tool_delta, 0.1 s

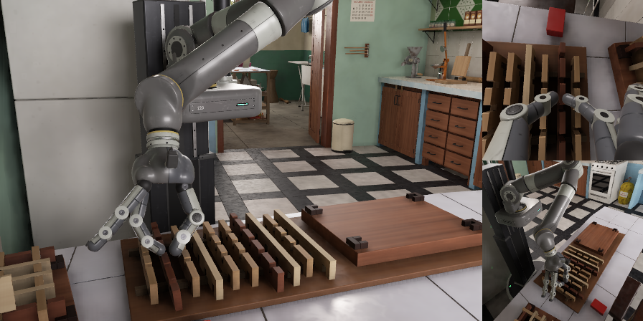R -136 348 720, 5 89 -45, -96 -8 -27, 6, tips 0 -20 175, 30 119 162, 0 9 174, -30 119 162. Base. Camera 415, 0 26 97, 100 0 0

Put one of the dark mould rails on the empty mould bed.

R497499505500499500513t500498501i500504496m500513506r500504496 B500500500
